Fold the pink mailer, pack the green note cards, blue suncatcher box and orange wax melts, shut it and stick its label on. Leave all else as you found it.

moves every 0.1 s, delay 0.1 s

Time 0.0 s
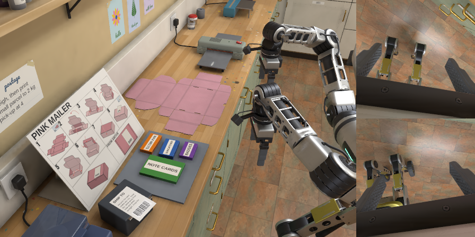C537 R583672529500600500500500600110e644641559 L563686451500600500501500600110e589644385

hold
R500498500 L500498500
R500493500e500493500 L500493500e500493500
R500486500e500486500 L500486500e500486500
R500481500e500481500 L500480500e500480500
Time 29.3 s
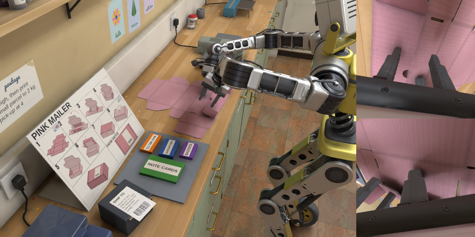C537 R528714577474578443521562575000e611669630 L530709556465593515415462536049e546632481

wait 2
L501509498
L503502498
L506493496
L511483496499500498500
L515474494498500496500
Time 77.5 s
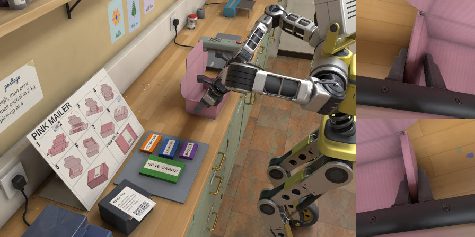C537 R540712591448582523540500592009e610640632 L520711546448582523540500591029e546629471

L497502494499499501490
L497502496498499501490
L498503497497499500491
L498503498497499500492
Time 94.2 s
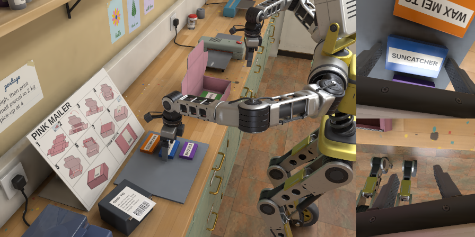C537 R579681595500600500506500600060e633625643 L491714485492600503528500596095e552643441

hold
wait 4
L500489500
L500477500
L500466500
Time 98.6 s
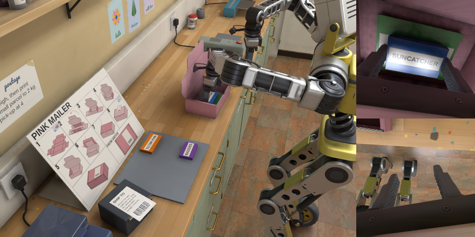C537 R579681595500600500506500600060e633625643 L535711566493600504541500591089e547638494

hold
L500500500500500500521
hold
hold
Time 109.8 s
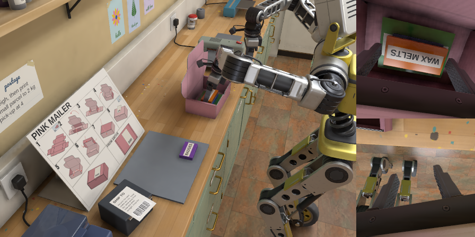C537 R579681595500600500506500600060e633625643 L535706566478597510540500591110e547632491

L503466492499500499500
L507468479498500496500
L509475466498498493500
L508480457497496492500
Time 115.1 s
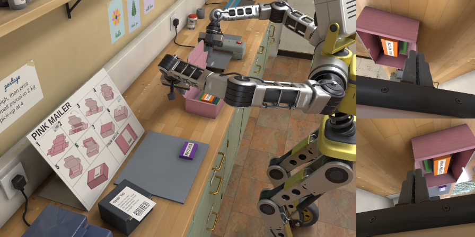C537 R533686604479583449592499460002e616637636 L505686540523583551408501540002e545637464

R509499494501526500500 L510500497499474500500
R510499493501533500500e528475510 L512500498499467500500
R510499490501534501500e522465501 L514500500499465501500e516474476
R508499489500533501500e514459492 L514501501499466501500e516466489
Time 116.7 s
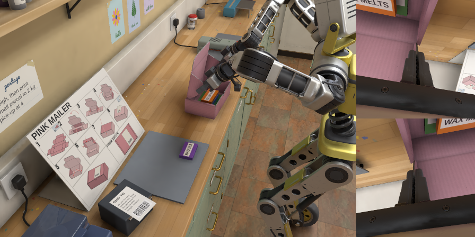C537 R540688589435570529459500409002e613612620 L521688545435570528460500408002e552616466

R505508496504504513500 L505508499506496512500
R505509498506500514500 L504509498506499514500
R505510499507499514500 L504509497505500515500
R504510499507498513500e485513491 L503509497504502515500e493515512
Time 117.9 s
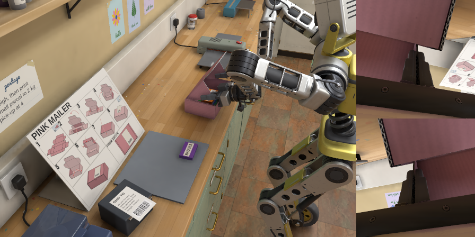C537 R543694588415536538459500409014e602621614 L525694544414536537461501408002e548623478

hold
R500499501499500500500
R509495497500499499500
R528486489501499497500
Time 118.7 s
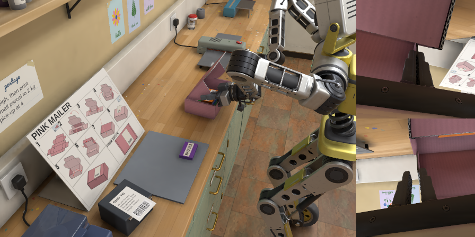C537 R558682586422552535473522406018e617604616 L524694544415537537461501408002e548623478

R508474511513482471504
R504476510511481474500
R501478510510480475508
R497480507508480476500e516507518
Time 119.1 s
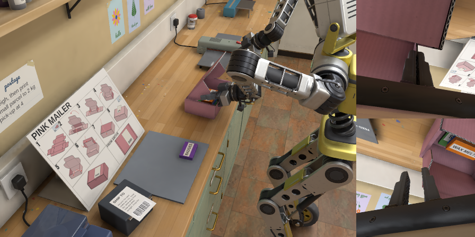C537 R560673590437572528506541409030e633595619 L524694544415537537461501408002e548623478

R494483506506479476500e499522526
R490486507504477475510e488522519
R486485506503474474500e479516505
R482485503501472473512
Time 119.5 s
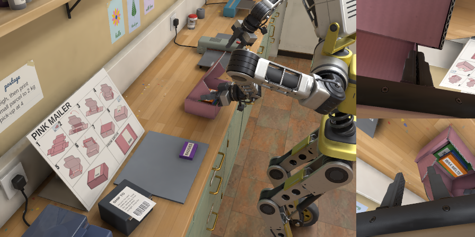C537 R556665592459590517549537421040e635600627 L524694544415537537461501408002e548623478

R480486502499471474500
R477487495497472476509
R474488484495474479500
R473492469496481485500
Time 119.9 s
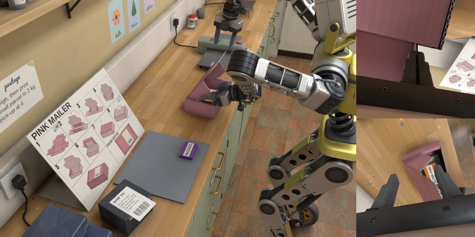C537 R546658590495600502588506453061e614608619 L525694544414537537461501408002e548623478

R474498456498491494500
R481505461
R491510480
R501513495
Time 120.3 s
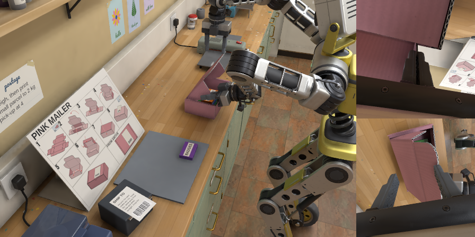C537 R539659576501600500592499460061e604611606 L524694544414537537461501408002e548623478

R508517497
R510522496
R509528496e505501510
R505530498
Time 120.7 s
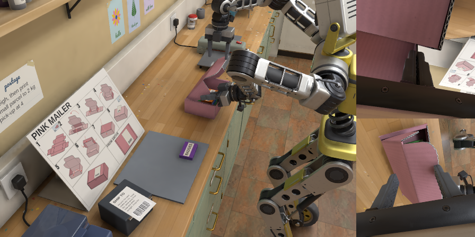C537 R543667573501600500592499461061e605612609 L524694543414536536462501408002e548623478

R501528500
R497525502
R493522504
R490520505500500500500
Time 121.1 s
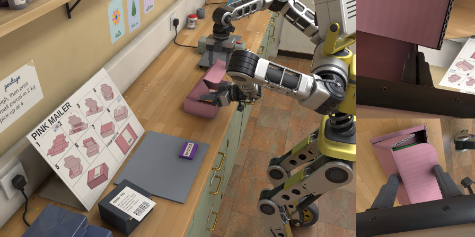C537 R543676573501600500592499460062e604615611 L524694543414536536462501408002e548623478

R490519505500500499500
R491516505501501502494
R493512504503501509500
R494507504505500514483
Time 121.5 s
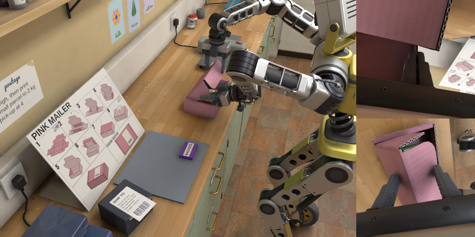C537 R539681575499600501592502460056e602618610 L524694543414536536462501408002e548623478

R494505504506500514500
R494504503506500512488
R493503504505500511500
R496503503503500508490
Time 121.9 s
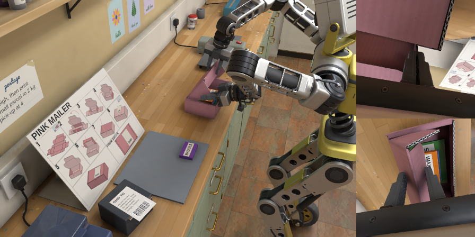C537 R537682576478597510589524462032e606614612 L524694544415537537461501408002e548623478

hold
R500503501500500501497
R500502501500500500500
hold
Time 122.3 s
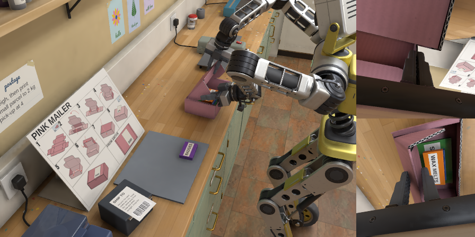C537 R536682576474596511588528462021e606613612 L525694544415537537461501408002e548623478

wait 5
L499499500500500501511
hold
L500500500
hold
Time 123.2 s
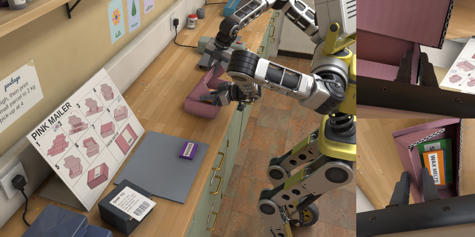C537 R536682576474596511588528462021e606613612 L524694544414536537461501408013e548623478

L506499498499500499500e499502496
L514495494499500498500e499504489
Re500498498 L522491491498500495500e501499485
L527489489497500492500e505490486
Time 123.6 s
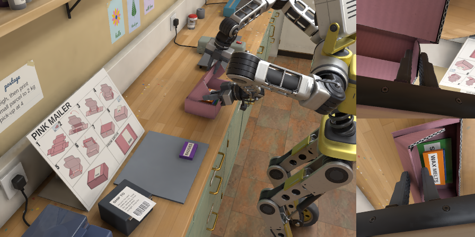C537 R536682576474596511588528462021e606613612 L528692542415539536461501408013e548623476

R502504500502500502500 L522484483491502489503e510482469
R505507499504500507500 L512479473482506486500e517483440
R507511498506500513500 L502476466477511485505e526487426
R509513498507500517500 L494478464476515487500e533489432
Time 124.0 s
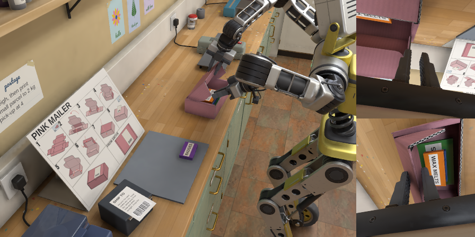C537 R537683576467593515586536463021e607610611 L536684533426559531455490411021e552618461

R509515498508500518500 L487481464477518491508e534494442
R509516498508500518500 L482486462478520494500e529507449
R508517499508500518500 L480491459482519497500e523528451
R507517499508500517500 L480497456486517500500e520547452
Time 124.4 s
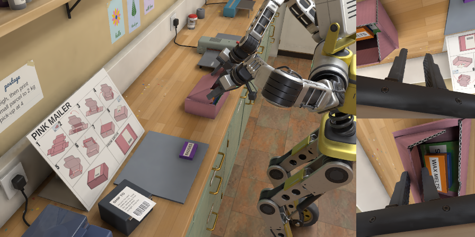C537 R540689574443578525572562469021e610604607 L530677516441576527432471433029e566616434

R505515500507501515500 L481500454489515502500e522555455
R504512500505501512500 L483501453491513503500e526554462
R504509500500500501513 L483502452492512504500e530549469
R506507500493500484500e505505522 L483502452493512505500
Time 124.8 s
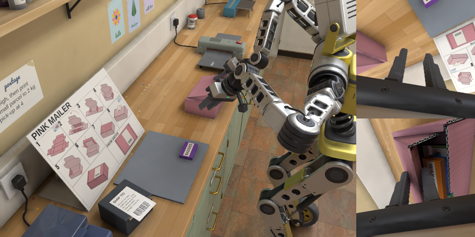C537 R542694574429563531557578475022e605606599 L522676497444578528421460453029e576638416

R507502499489501473508e510505531 L483501453493512505500
R507501498487500470500 L483501454493512505500
R506499497488499474505 L483502453493512504500
R505499497490500478500 L483502453493512504500
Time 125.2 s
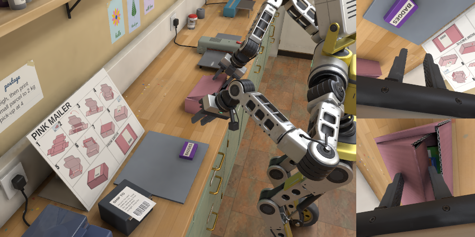C537 R545694573460590518582544464049e608609610 L514677474444577530417450474029e591657407

R506500497490500478514 L483501454493513505500e515517497
R509500496489500474500 L483501454493512505500e512514498
R509502496489500476505 L483501454493512505500e508509499
R508506497492500483500 L483501453493512505500e504506500
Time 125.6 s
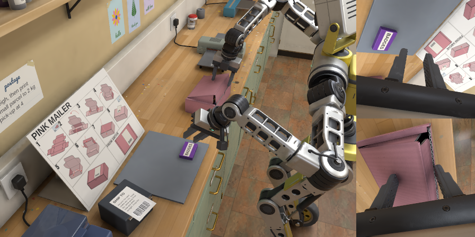C537 R547693571489599505591512460068e606615613 L507677456444576533418444492029e596662406

R506510498496500491500 L483501453493512505500e502503500
R504512499 L483501453493512505500e497500501
R503513500 L483501453492512506500
R502512501 L483501454493512506500
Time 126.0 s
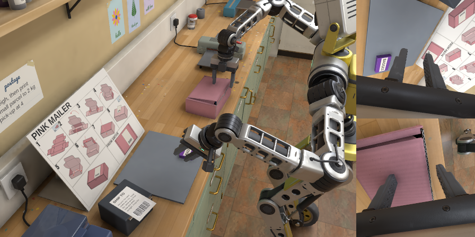C537 R549697571500600499592500460068e603620614 L500678436445576535422438512029e597663406

R501509501501500499500 L484501454493511505500
R501506501 L483501453493511505500
R502496504500496500500 L483501453493512506500
R503480509499488500500 L483502453493512506500
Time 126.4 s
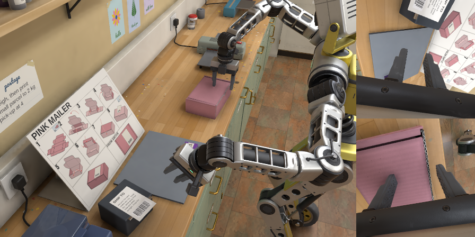C537 R550698571500600499593500462068e603621615 L492678413445575538433434533029e590656407

R503473516498478501497 L487501464494508505500
R504482522497470503500 L493499482496504503500
R506491526496465504495
R506494527497462504500
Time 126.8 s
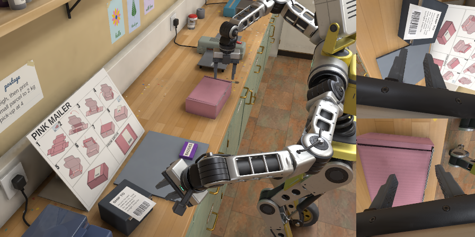C537 R551690578498600495600502495060e608620621 L488678403445574539439433542029e585650409

R506494527497462504495e519508523 L500501500500499500500
R506494526497462505500e520508522
R506494526497462506495e520509521
R506495527498463507500
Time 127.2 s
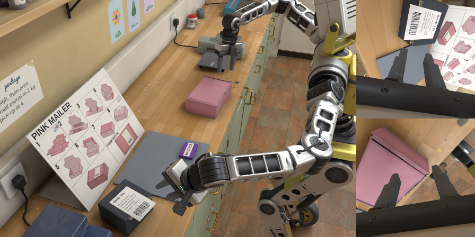C537 R554687591495599487583512555050e619625634 L489678403445574538439433542029e585650409

R505495526498463507494
R505494526498463508500
R506494526499463509490
R506494526499463509500
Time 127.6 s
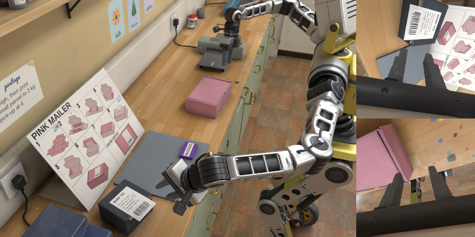C537 R556685602491598481540521589034e627631642 L488679403445574538439433542029e585650409

R504496520500471507500
R502498510500485504500
hold
R500500500
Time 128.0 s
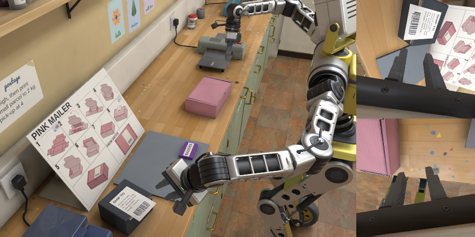C537 R558684608490597478513523596034e631633644 L488679403445574538439433542029e585650409

hold
L497507498502501503500
L491521494506501509500
L487529491509500512500
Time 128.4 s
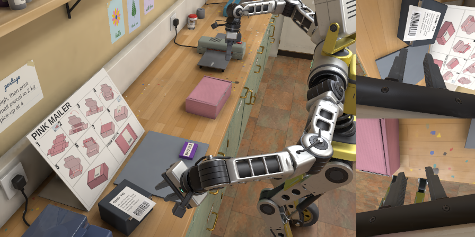C537 R558684608490597478513523596034e631633644 L487681403443571540442430541029e585650409

L485528492508500511500
L485522495505500509500
Re500500501 L486515500e483505510
Re500496499 L488510505501500502500e488510508
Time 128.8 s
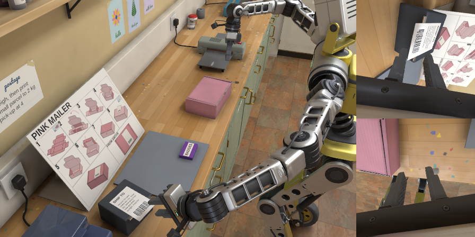C537 R558684608490597478513523596034e631633644 L482692400434559547452419534029e579649412

Re499496499 L488511508e488513508
L487513508e488512510
L491509506500499500500e490508507
L495503503e497504503
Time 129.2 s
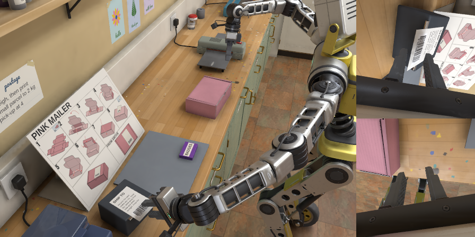C537 R558684608490597478513523596034e631633644 L476697404433558547453418533029e574654416

hold
hold
L500500501500500500471
hold
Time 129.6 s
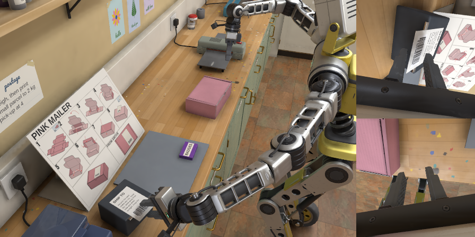C537 R558684608490597478513523596034e631632644 L476697404433557547453418533029e573655417

hold
hold
hold
hold
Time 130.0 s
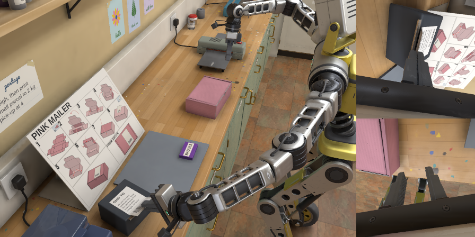C537 R558684608490597478513523596034e631632644 L475694404431554548456416531000e573654416

hold
hold
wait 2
R499500498
R498500498
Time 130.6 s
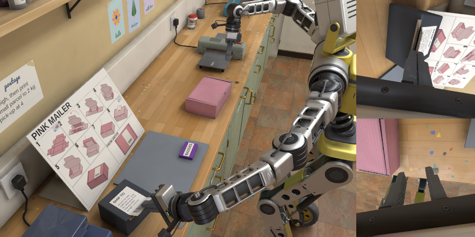C537 R558684608490597478513523596034e631632644 L475694404430554548456416531000e574655416

hold
hold
L503510498
L502504499
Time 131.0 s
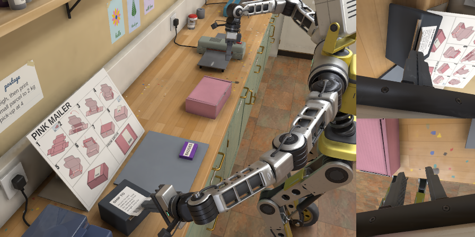C537 R558684608490597478513523596034e631632644 L475694404431554548456416531000e574655416

L502496499
L500487500
L499479501
L498474502
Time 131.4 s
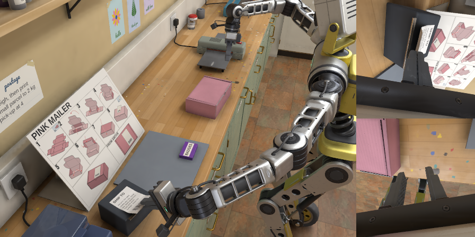C537 R557684607490597478513523596034e631632644 L475689405432557547453418533000e574652416

L497470503
L500467501
L504466500
L507478509
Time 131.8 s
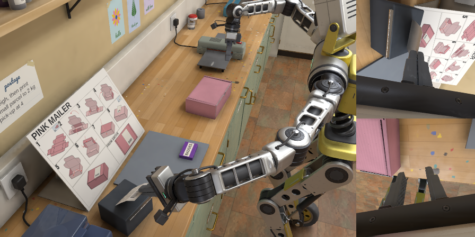C537 R557684607490597478513523596034e631632644 L475677405433558547453418533000e574650416

L509492521
L511500526500499500500
L512500528
L515500537501499499500
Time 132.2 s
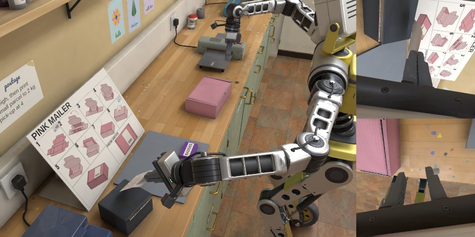C537 R557684607490597478513523596034e631632644 L479673415432558546453418533000e586650409

L519501548500499499500
L522500554500499500500e527504490
L523500557500499500500e522503493
L523500558501499500500e516501495
